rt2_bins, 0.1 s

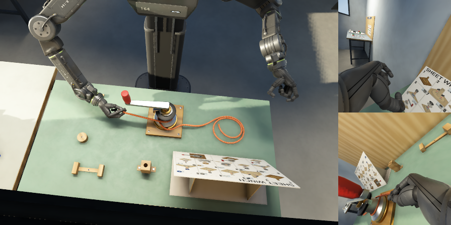R 423 -137 876, -16 99 -4, 93 14 -33, 0, tips 12 41 103, 19 36 103, 5 40 104, -8 36 47, -18 35 43. L 413 469 1081, 79 -21 -57, -26 -97 0, 26, tips 13 -13 90, 14 -66 91, 6 -37 62, -9 -34 55, -19 -34 49. Camera 840 64 1819, -41 0 -91, -9 100 4

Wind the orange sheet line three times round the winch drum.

0 110 133 128 128 136 135 255 128 128 128 128 128 128 128 128 128 128 128 128 128 128 128 128 128 128 128 128 128 172 128 128 128 128 128 128 128 128 128 128 128 128 128 128 128
